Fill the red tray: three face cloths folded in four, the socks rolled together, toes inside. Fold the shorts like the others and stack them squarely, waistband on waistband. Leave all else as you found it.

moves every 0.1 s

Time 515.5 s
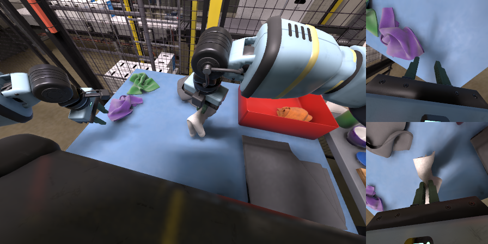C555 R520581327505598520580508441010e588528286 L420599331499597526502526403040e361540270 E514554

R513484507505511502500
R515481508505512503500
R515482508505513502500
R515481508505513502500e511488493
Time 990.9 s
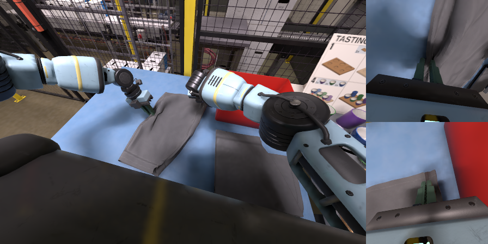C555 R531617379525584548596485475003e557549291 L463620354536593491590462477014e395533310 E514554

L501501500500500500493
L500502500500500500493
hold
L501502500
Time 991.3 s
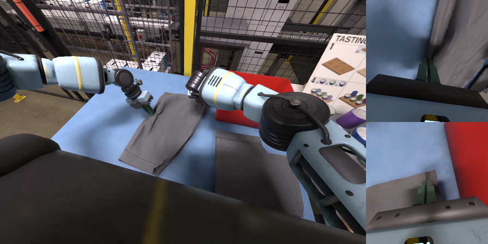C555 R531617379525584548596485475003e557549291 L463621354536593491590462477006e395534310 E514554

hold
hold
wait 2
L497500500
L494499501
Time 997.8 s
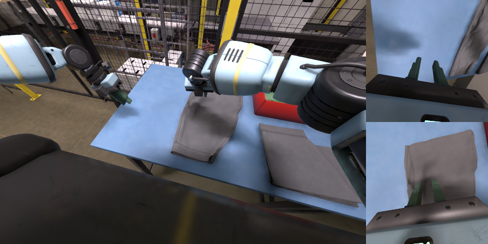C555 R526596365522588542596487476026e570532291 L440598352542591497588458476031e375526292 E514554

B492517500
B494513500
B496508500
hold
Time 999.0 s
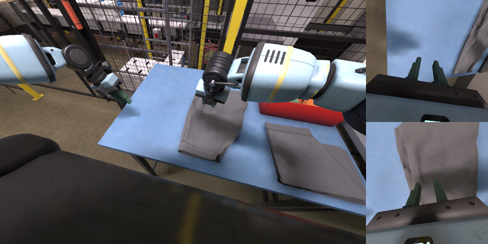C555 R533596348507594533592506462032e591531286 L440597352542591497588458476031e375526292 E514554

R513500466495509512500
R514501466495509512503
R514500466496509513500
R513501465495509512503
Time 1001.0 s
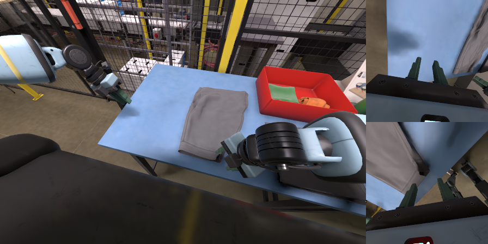C555 R538605290480596519549526417052e624542263 L439597352542591497588458476031e375526292 E514554

L493499499501501501500
L492499498502501501500
L490499498502501501500e496497494
L488498497501501502500e496494493
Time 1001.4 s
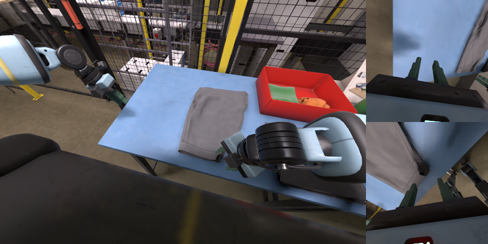C555 R538605290480596519549527417052e624542263 L436597351541591499588460474031e373526289 E514554

L487498497502501502500e494497491
L486499496502501502500e493500490
L485499495502501502500e493501490
L484500493502502502500e492501488
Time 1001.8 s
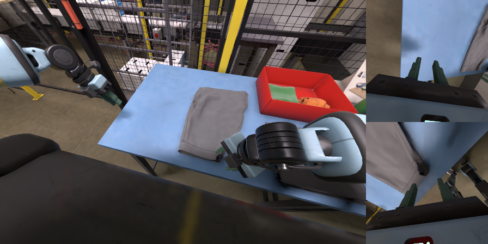C555 R538605290480596519549526417052e624542263 L429596349538593501589464471031e370525285 E514554

L484500493502503501500e492500487
L484501492502502501500e492502487
L485501491502503501500e492504487
L486502490502503501500e491506485
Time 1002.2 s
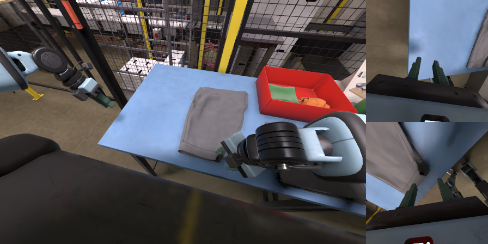C555 R538605290480596519549527417052e624542263 L422597345537593502588466466031e366526279 E514554

L488504488502504501500e491508484
L490505488502505500500e492509485
L493506488502505499500e493511486
L496507488502505499500e494513486
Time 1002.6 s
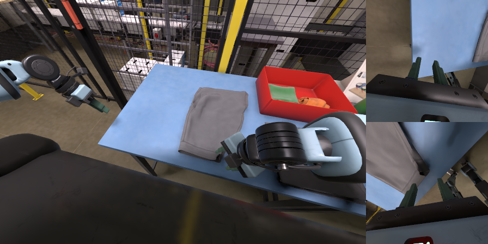C555 R538605290480596519549527417052e624542263 L418599340538593503585467459031e362531272 E514554

L499508487502506499500e495516488
L503509487502508498500
L508509487503509497500
L512510488503509497500e498520492
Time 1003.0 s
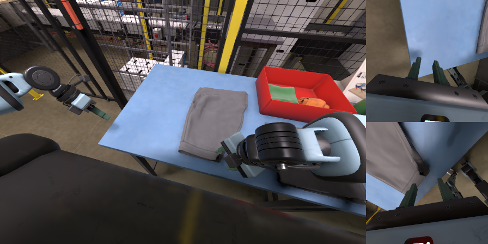C555 R538605290480596519549526417052e624542263 L420603334541591502578466448031e360539267 E514554

L516509489503510497500e499510498
Re499501500 L520508489503512497500e501524499
L524507489504513496500e503532499
L534509489505517495500e506539504
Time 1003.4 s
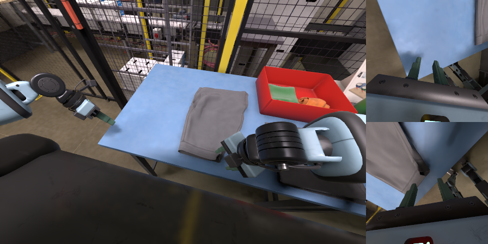C555 R538605290480596519549527417052e624542263 L428606330545589499567465435031e360546266 E514554

L541509488506519495500e509535510
L540504490506518496500e510525513
L537501490506517496500e511521513
L537499491507517496500e512519515
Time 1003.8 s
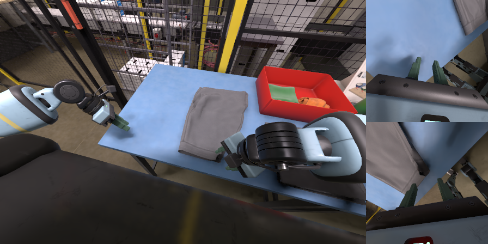C555 R538605290480596519549527417052e624542263 L445608325550586494544469416031e364559271 E514554

L538497491508518497500e513516518
L539495490508519498500e514514520
L538493490509519498500e516512521
L537493490509519498500e517509522
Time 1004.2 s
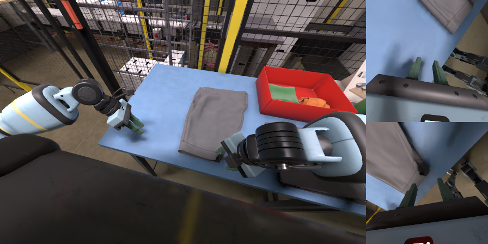C555 R538605290480596519549526417052e624542263 L462605321551586491517480404031e371565280 E514554

L535492489510520499500e518506523
L533491489510520499500e519503524
L531490488510519500500e519500524
L529490488511519501500e519497524
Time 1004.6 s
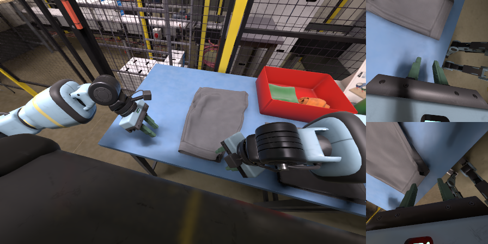C555 R538605290480596519549526417052e624542263 L476602316548587489487495401031e379567290 E514554

L526490488511519501500e519494523
L523491488511518502500e519492522
L520492488511517502500e518490521
L518493489511517503500e518489520
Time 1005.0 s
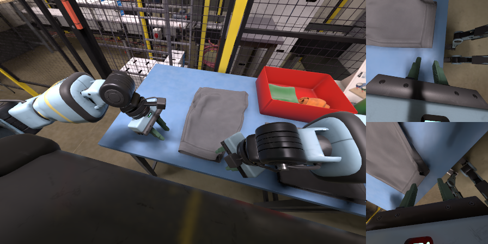C555 R538605290480596519549526417052e624542263 L486598311542590492460510409031e388563300 E514554

L516493490511516503500e518488519
L513493491510515503500e517486517
L510495491510515504500e516485515
L509495493510513504500e515483514
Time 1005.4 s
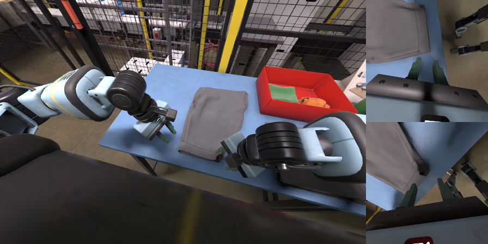C555 R538605290480596519549527417052e624542263 L492595307536593497439521424031e395557308 E514554

L507496494509512504500e514485512
L505497494508511504500e513487510
L504497495508510503500e511487508
L503498496507509503500e510488507
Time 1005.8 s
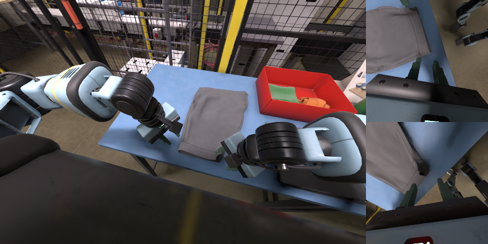C555 R538605290480596519549526417052e624542263 L494594305530595504426526438031e401551313 E514554

L502498497506508503500e509489506
L502498498505507503500
L501498499504505503500e507490505
L501499499504504502500
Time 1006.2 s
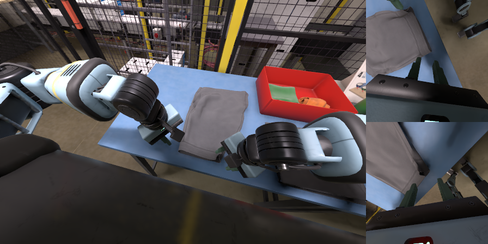C555 R538605290480596519549526417052e624542263 L494593304527596508420527447031e405546315 E514554

L501499499503503501500
L500499499502502501500e503494501
L500500500501501501500
L500500500
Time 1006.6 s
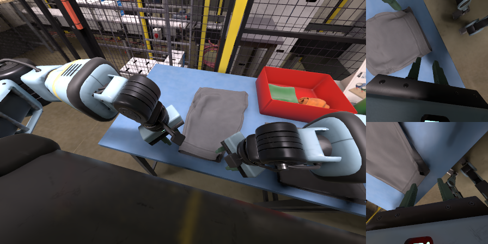C555 R538605290480596519549526417052e624542263 L495593304526596510418527450031e406545316 E514554

hold
hold
R500502504499495498500 L504513501497496502506
R499504508498489495503 L509526502495491503513
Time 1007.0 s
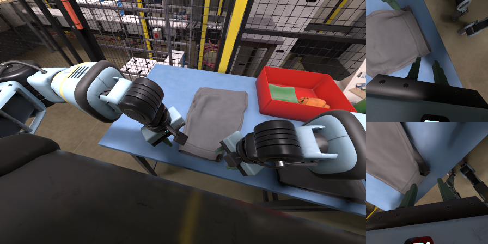C555 R538606292482597517554524419052e623542264 L496597304523597508420524445039e407546317 E514554

R499505510498487494500 L511530503495489504500
R500504510498487494500 L510529503495489504507
R500504510498488494500 L509529502494489504500
R499505509498489495500 L509529502495489504500
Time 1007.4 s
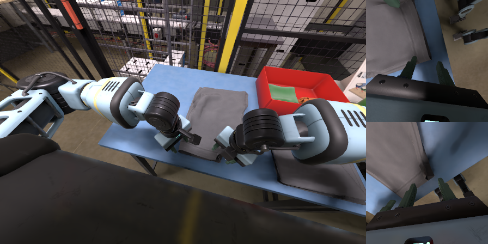C555 R538608296488599511570516431055e618541269 L500610305516599504429514431051e415554318 E514554

R500511505498493497500 L506523502497493502500
R501518502e496507503 L501516501
R500521500e497508502 L500513500
R499520500501500500500 L500512499
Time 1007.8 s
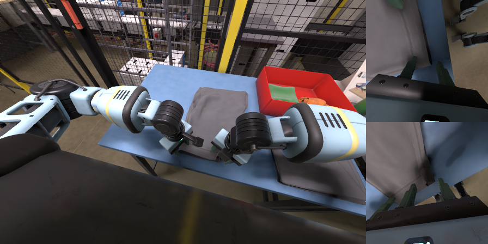C555 R538615297489599509573514434055e616543271 L501617306515599502432512428051e417559318 E514554

R500520500 L500512500
R500519500 L500513500
R500512500 L500508500
hold
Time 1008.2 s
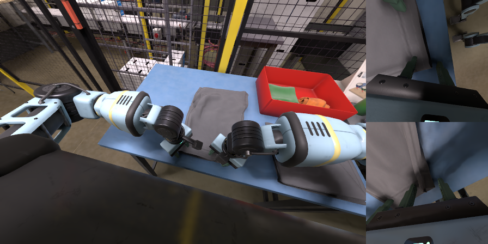C555 R538622296489599510574514434055e615547271 L501621306515599503432512428051e417561317 E514554

hold
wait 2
R499500501501500501494 L501501501501500500494
R498500502502500502488 L502501502501500499488e501497501
R497501503502500502500 L503500503501500498500
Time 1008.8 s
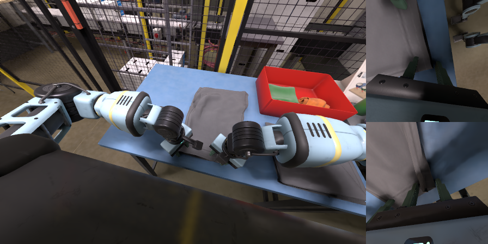C555 R538622297488599511573516434043e616548270 L502621306516599504432514428039e418561317 E514554

R497501503502500502490 L502500503502500499490
R497501503502500502490 L502501502502500499490
R497501502502500502496 L502501502501500498497
R497501503502500503500 L502501502502499498500
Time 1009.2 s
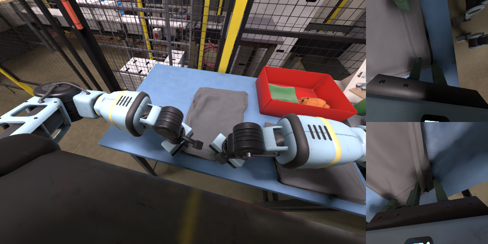C555 R536622298485598514573520434032e616549270 L503622307518598506432517428026e417561317 E514554

R497501503502500503490 L502501502503499498495
R497501503503500503500 L502500502503500497500
R497501502503500503497 L501500502502500497495
R497501502503500504500 L501500502502500497500
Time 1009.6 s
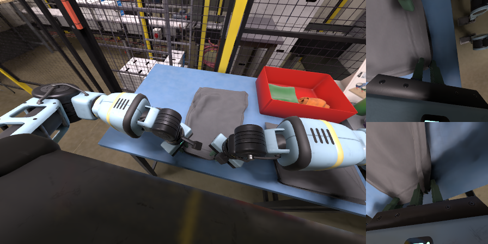C555 R535622299481597517572526435020e617550269 L503621308522597510434522429017e416561316 E514554

R498501502503500504490 L502500502503500497493
R498501502503500503490 L502501501503499497500
R499501501503500503497 L501501501503499497496
R499501501503500504500 L501501502504500496500
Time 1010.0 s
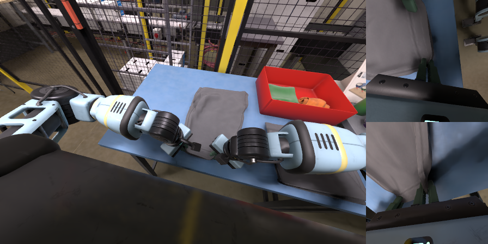C555 R534622300476595522570532437008e619551266 L504621308526595515435529429006e415562316 E514554

R499501501503500504500 L501501502504500496500
R499501501504500504500 L501501501504499497500
R499502501503500504500 L501501501503499497500
L501501501502500498490
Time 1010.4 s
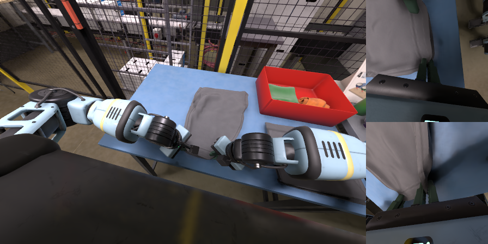C555 R534622300470592527568540439008e622553263 L504621309531593520438536431006e413564315 E514554

R500501501501500501500 L500501501
hold
hold
R500495500500504503500 L499495500501499498500
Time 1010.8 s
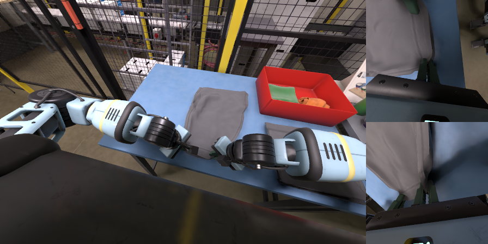C555 R534622300469591528568541439008e622553263 L505621309532592521438537431004e412564314 E514554

R501489500501507506500 L499489499501497496500
R501486500501508508500 L499486499501497495500
R501485499501508508500 L499485498501497495500
R500482497500509509500 L499482497499496495500
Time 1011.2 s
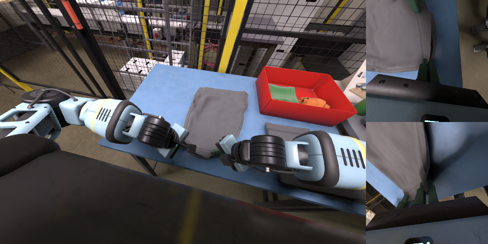C555 R534616300463587533555549433007e626554258 L504616308537589524444543429004e409563313 E514554

R500478496498510510500e510494488 L499479496497495494500
R500477496497511511500 L498478496495494494500
R499478496496511511500 L498477496495494494500
R499478495496510510500 L499477496495494494500e492489499
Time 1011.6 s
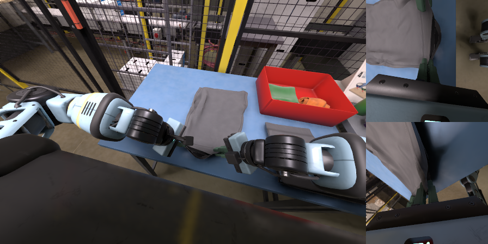C555 R534606298455582536535553423007e631552252 L503606307544587522454543422004e405560312 E514554

R499477495496510510500 L499478496495495494500
R499476496496510510500 L499476495494496495500
R499475496495509510500 L499474496493496496500
R499474496494508510500 L499473497492496497500
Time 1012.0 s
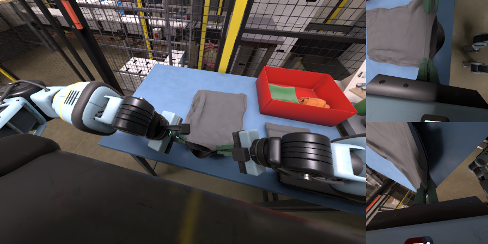C555 R534595296449577538515551416007e634550247 L503595305549585518463539416004e402555312 E514554

R499474497493508510500 L499474496492496497500
R499474496493508510500e506488492 L499474496493496497500
R499475496494507509500 L499476497493496498500
R499485498497504506500 L499485498495498499500
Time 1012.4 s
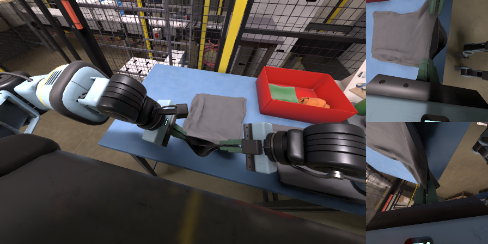C555 R533584295442573537497544410007e636546244 L503584303551585512470531410004e400550313 E514554

L500495499
R500500500
hold
hold
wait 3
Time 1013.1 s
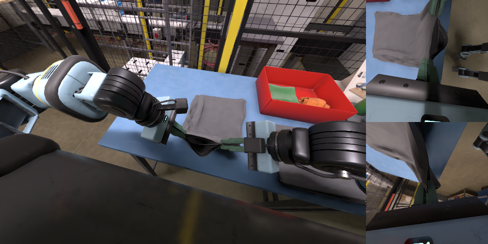C555 R533583295441572537496543410007e636545243 L503583303552585510470529409004e400549313 E514554

R500490499497502502500 L500490500498499499500
R500480499494504504500 L499480499496498499500
R500477499494504505500 L499477499495498499500
R500478499494504505500 L500478499495498499500
